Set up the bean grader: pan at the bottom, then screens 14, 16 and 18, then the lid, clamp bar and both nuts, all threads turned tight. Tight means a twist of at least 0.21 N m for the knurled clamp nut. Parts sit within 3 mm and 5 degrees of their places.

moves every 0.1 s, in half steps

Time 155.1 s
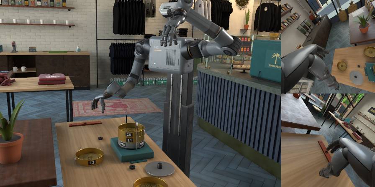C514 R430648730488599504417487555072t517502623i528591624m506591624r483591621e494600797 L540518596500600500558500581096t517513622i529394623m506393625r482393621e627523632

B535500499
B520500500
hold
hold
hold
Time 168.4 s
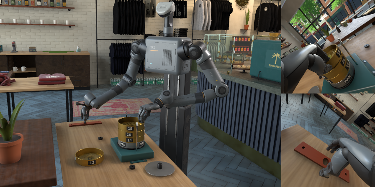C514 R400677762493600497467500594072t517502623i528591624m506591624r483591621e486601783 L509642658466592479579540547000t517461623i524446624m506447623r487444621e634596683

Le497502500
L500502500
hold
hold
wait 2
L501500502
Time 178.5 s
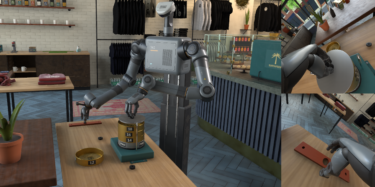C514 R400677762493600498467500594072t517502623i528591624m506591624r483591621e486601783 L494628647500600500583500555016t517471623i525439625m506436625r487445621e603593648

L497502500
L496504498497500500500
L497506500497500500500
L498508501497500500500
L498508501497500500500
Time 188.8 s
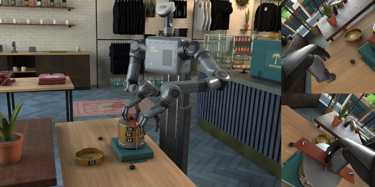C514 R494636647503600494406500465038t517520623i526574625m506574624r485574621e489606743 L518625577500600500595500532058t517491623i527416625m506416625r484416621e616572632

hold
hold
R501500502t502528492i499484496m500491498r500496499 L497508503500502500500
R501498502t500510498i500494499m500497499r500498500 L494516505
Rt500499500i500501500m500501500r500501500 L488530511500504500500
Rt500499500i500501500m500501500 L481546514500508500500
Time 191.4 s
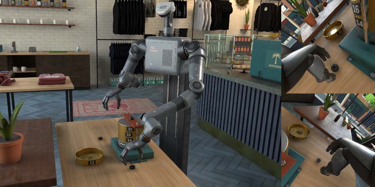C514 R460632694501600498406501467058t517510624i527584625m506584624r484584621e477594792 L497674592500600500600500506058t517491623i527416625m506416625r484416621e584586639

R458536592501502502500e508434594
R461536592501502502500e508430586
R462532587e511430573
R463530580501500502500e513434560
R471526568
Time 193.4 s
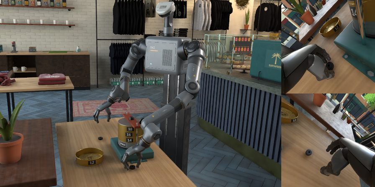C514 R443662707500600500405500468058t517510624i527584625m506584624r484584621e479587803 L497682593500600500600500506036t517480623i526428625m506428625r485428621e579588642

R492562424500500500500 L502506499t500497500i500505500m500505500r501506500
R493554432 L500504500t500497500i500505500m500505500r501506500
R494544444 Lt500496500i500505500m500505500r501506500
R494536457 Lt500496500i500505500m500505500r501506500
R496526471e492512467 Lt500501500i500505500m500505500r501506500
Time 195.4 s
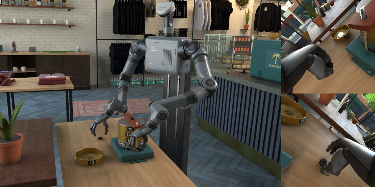C514 R441676690500600500405500468058t517510624i527584625m506584624r484584621e477599782 L506653587500600499598500518022t517473623i525435625m506434625r486442621e601583636

L539410469502486499500
L539414469502486499500
L536420468500488500500
L530428471500490500500
L523440477500492500500
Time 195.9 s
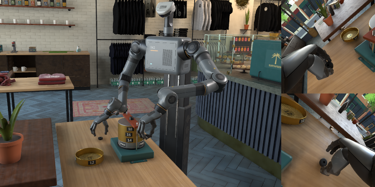C514 R441676690500600500405500468058t517510624i527584625m506584624r484584621e477599782 L515633580500600499596500528022t517473623i525435625m506434625r486442621e613575633

L518452481500492500500
L514468488
L508480493502498499500
L503490497
hold
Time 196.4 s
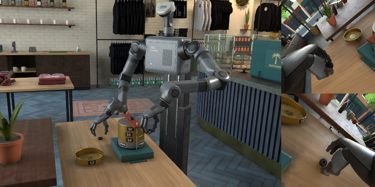C514 R441676690500600500405500468058t517510624i527584625m506584624r484584621e477599782 L518624577500600500595500532022t517473623i525435625m506434625r486442621e616571632

L500500500
hold
Rt500503500i500497500m500497500r500497500
R501506502t500505500i500495500m500495500r500495500 L499496508500498500500
R501514504t500505500m500495500 L499492517500496500500
R502522506503500500500t500504500i500495500m500495500r500495499 L495484531500492500500
R502526506t500504500i500495500m500495500r500495499 L493478543500490500500
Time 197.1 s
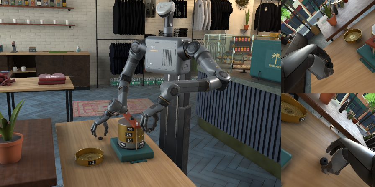C514 R441679691500600501405500468047t517515624i526579625m506579625r485579621e478599782 L517623580500600500594500535022t517473623i525435625m506434625r486442621e617572633

R501524502t500504500i500495500m500495500r500495500 L489472557500488500500
R500520500t500504500i500495500m500495500r500495500 L485468571501484502500
R500514500t500504500i500495500m500495500r500495500 L476464585500478500500
R500510500t500504500i500495500m500495500r500495500 L468466594500474500500
R498508501t500504500i500495500m500495500r500495500 L461478598502470499500
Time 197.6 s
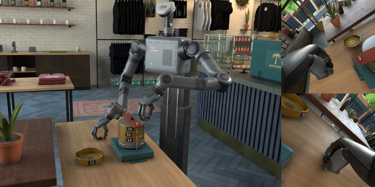C514 R441684691500600501405500468034t517521624i526570625m506571625r485571621e478600780 L512614600500600499586500551022t517473623i525435625m506434625r486442621e620576637

Rt500504500i500495500m500495500r500495500 L455494598502468499500
Rt500504500i499495500m500495500r500495500 L457516588500468500500
Rt500505500i499494500m500495500r500495500 L464534574500470500500
Rt500506499i500496499m500499499r501494500 L476544555500478500500e469534525
Rt501521494i499489496m500495497 L485546537500486500500e482524519
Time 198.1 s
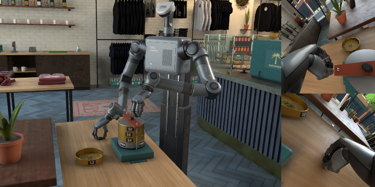C514 R441684691500600501405500468026t517523624i525565625m506565625r486563621e478600780 L502619622500600500568500573022t517473623i525435625m506434625r486442621e609588644

Rt503533488i499483493m500492496 L495538518500492500500
Rt504536485i498480492m500489496 L500526506
Rt505532488i498480493m500488496 L500512500
R500496500t504524492i499484495m500489496r500499500
R500490500 L500500500
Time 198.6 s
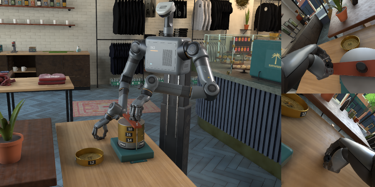C514 R441684691500600501405500468023t516527623i525565625m506567625r486560621e478601780 L502625624500600500566500575022t517473623i525435625m506434625r486442621e608591646

R500482500m500489496
R501468502t504524492 Lt506466487i498522492m500514494
R501454502e490488516
R500440500e487486519
R503428497e489488520 L500500500
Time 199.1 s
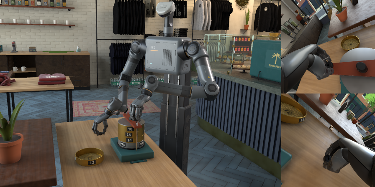C514 R441674691500600501405500468023t516527623i525566625m506567625r486559621e477598783 L502625624500600500566500575022t518473623i525435625m506434625r486442621e608590646

R504412499500498500500t504526491i499483494m500489496e489488520
R506402498e489486520
R509396495500498500500t505529489i498481493m500488495e488488513
R512394495t505532487i498479492m500487495e487490506
R519398491502496499500t505534486i498478492m500486495
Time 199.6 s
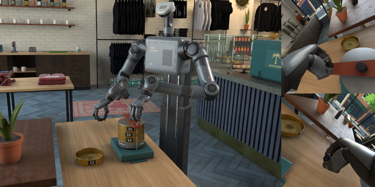C514 R443651690500600501406500467023t517527623i525565625m506567624r486559621e474595788 L502625624500600500566500575022t518473623i525435625m506435625r486442621e608591646

R528400486502492499500
R544410477500490500500
R560424469500488500500
R575438461500486500500e495516454
R584448459500486500500e496518447
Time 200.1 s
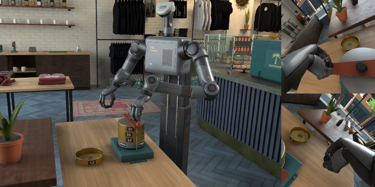C514 R457625683500600501409500458022t517527623i525565625m506567625r486559621e472597781 L502625624500600500566500575022t518473623i525435625m506435625r486442621e608590646

R591464461500486500500e505520445
R593478467500486500500e513520448 Lt504467487i498523491
R591492474500486500500e517518459
R584506480499488498500e519514470
R562520486500490497500
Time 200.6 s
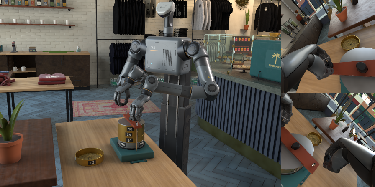C514 R478620675499600500415499448022t517527623i525565625m506567625r486559621e475602769 L502625624500600500566500575022t518473623i525435625m506435625r486442621e608590646

R540530491t505531489i498480493
R520530496500496500500t504527490i499482494m500487495
R506522500t504523493i499485495m500489496
R501512502499500498500
hold
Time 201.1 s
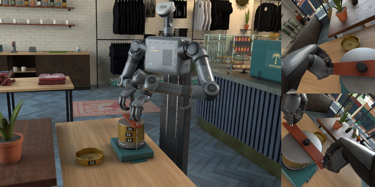C514 R486626673500600500417500444023t517526623i525565625m506566625r486559621e477603769 L501625624500600500566500575021t518473623i525435625m506435625r486442621e608590646

hold
hold
R499500498 L502500496
R497502497 L501500492
R499502496 L502502490
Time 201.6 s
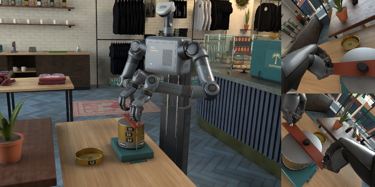C514 R486627673500600500417500444023t518526623i525565625m506566625r486559621e477603769 L502625623500600500566500575021t518473623i525435625m506435625r486442621e608590646

L502502493
R502502499 L502502496
R500502500
hold
hold
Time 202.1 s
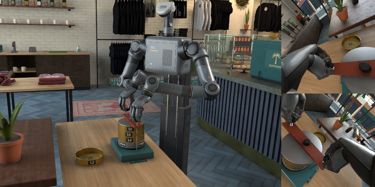C514 R486627673500600500417500444023t518526623i525565625m506566625r486559621e477603768 L502626622500600500566500575022t518473623i525435625m506435625r486442621e608590646

R500502500 L498502501t503467487m500514494
R500504500t502525492 L498504501
R500506503 L500506503
R498506504 L500506503
R500504503 L500504503
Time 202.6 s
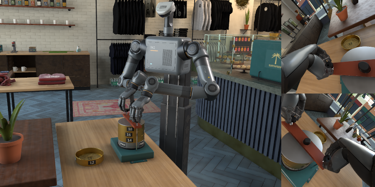C514 R486628673500600500417500444023t517526623i525565625m506566625r486559621e477603769 L502627622500600500566500575022t516473623i525435625m506435625r486442621e608590646

R502502499 L501502502
R503502497 L503502497
R502502496 L502502496
R499502498 L500502497
R497502500 L497502500
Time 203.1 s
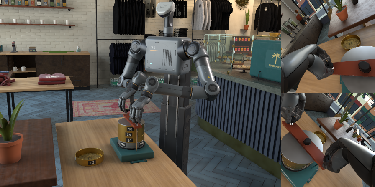C514 R486629673500600500417500444023t517526623i525565625m506566625r486559621e478603769 L502627622500600500566500575022t516473623i525435625m506435625r486442621e609590646

R498504501 L498506501
R500508500 L500508500
L500506500
R501502502
hold
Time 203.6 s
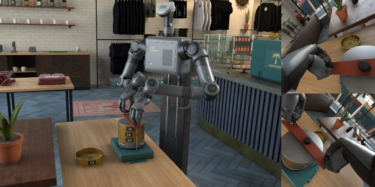C514 R486630673500600500417500444023t517526623i525565625m506566625r486559621e478603770 L502628622500600500566500575022t516474623i525435625m506435625r486442621e608591647

hold
R500502500t504529490i499482494m500488495 L500502500500500503500
R502506499t505531488i498481493m500487494 L500506500t505468488i498521491m500514494
R502506499500502500500t504530489i499482494m500487495 L500506500498504501500
R500506500502506499500t503522493i499487496m500490496 L500506500498508501500t505469489i498520492m500513495
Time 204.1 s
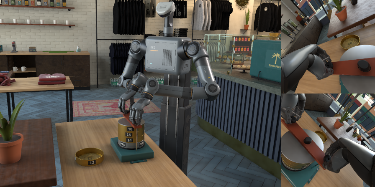C514 R486631673500600500416500445023t517527623i525565625m506567625r486559621e478603769 L502630622499600499567502574022t516474623i525436624m506435625r486442621e609591647

R500504500500506500500t503521494 L500504500500514500500t505469489
R501502502500506500500t503522493i499486495 L500502500500522500500
R501500502500506500500m500489496 L500502500500542500500t505469489i498519493
Rt503525492i499484495m500488496 L503502500501562502500m500512495
R501500502501504502500t504528490i499483494m500487495 L503502500501586502500
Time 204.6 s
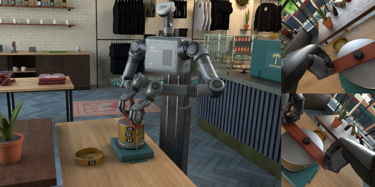C514 R486632673500600500414500449023t517527623i525565625m506567625r486559621e479604769 L502630622499600500590501543022t517474623i525436625m506435625r486442621e614585642

R501500502502506499500t504529490i499482494 L504504499500602500500
R501500502502506499500 L506504498500602500500
R501500502500506500500 L505504496500594500500
L505504493500594500500t503470489
R500500503500504500500 L505502493500596500500
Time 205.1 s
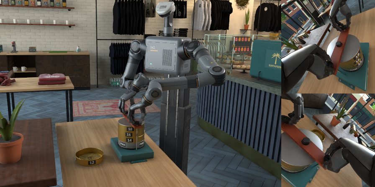C514 R486632673500600500412500453022t518527623i525565625m506567625r486559621e481604767 L502630623499600500588501453022t519474623i525435625m506435624r486442621e609564626

R501500502502504499500 L503502495502598499500
R501500502502504499500 L503502495502606499500
R501500502500504500500 L502502493500610500500
R501500502500504500500 L502502493500612500500t501472490
R501500502502504499500 L502502493499612498500
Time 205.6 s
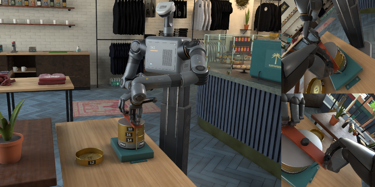C514 R486632673500600500410500457022t518527623i525565625m506567625r486559621e482605767 L502630623500600502510502400022t517473623i525435625m506434625r486442621e585563623

R501500502502504499500 L502502493499614498500
L502502493499608498500e407482515
R501500502500504500500e496500495 L502502493499590498500
L502502493499566498500e455480510
L503502495499534498500
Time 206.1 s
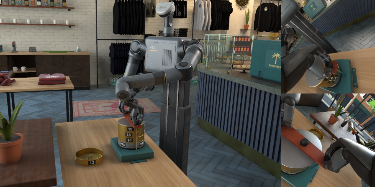C514 R486632673500600500409500459022t518527623i525565625m506567625r486559621e482605766 L502630623501600502438502422022t516473623i525435625m506434625r486442621e565559626

hold
Rt502528489m500486494
Lt506472490m500514494
Rt501517495i499488496m500491497 L502502496497500500500t504483495i499512496m500509497
R501500502502496499500t500503500i500498500m500498500 L503500500496496501500t501497500i500502500m500502500
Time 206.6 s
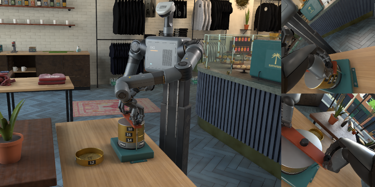C514 R486632673500600500409500459023t517527623i525565625m506567625r486559621e482605766 L502630623501600501434501424023t516474623i525435625m506434625r486442621e564559626

R501498502500484500500t500499500i500501500m500501500r500501500 L503500500497482503500t500501500i500499500m500499500r500499500
R501498502500462500500t500499500i500501500m500501500r500502500 L503500500498458501500t500501500i500498500m500498500r500498500
R501498502500438500500t500499500i500501500m500502500r500503500 L501500502500438500500t500501500i500498500m500498500r500497500
R500498503500416500500t500498500i500502500m500502500r500503500e417450551 L500500503500422500500t500501500i500498500m500498500r500497500e555504487
R500498503500404500500t500493499i501508499m500507499r499510500 L498498501500414500500t501506500i501493500m500493500r499490500
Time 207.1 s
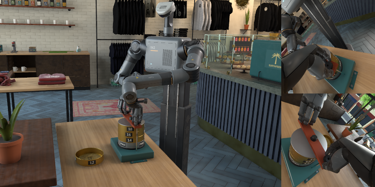C514 R486631673500600501442500418030t518524624i525569625m506571625r486563621e470598775 L502630623500600499480499402029t515477623i525432625m506430625r486438621e573560624

R501498502500400500500t500491500i501511499m500510499r499512500e401418539 L498498501500412500500t501509500i501489500m500490499r498483500
R501498502500400500500t499493500i501508500m500507500r499511500 L501500502501412502500t501507500i501492500m500493499
R500496500500400500500r499508500 L500500500501410502500
R500496500499400498500 L500500500501410502500t501501500
R498498501500400497500m500499500 L500500500501412502500
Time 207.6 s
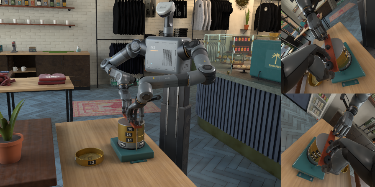C514 R487631674499600500532501405046t517516623i526578625m506579625r485577621e445574778 L502630623500600500560500420046t516485623i526422625m506422624r485422621e595562622

R497500503500402497500r500501500 L501500502500414500500e575490506
R496500501500404500500 L501502502500418500500
R497498500500408500500 L500502503501424502500
R499498498502420499500 L500502503501434502500
R502498499500438497500 L500500503498448501500
